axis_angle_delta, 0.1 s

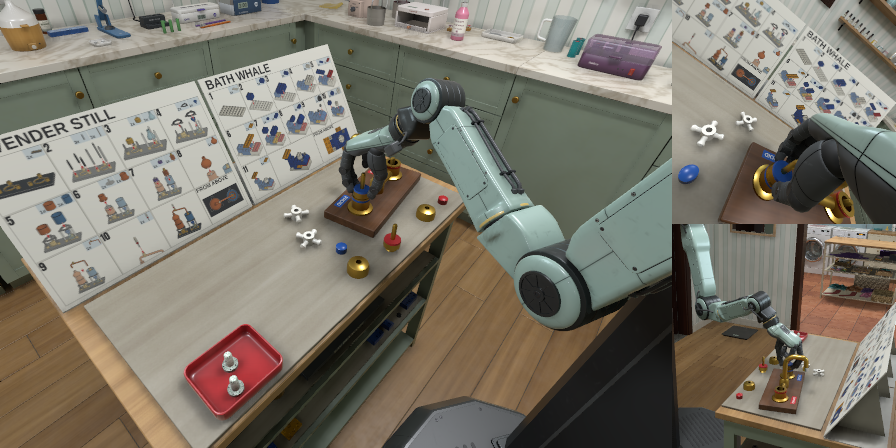R 234 -525 90, 0 0 -100, 55 -83 0, 27, tips 15 32 148, 32 78 150, 9 79 150, -13 51 67. Base. Camera 466 115 561, -20 -73 -65, -97 23 4

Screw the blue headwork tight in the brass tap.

position: 0.1 -0.1 0.1; rotation: 0.00 0.00 1.00 1.5; gripper: 1.3; thumb: 0.2 0.6 -0.1; index: -0.1 -0.2 -0.1; middle: 0.0 -0.3 -0.1; ring: 0.0 0.0 0.0
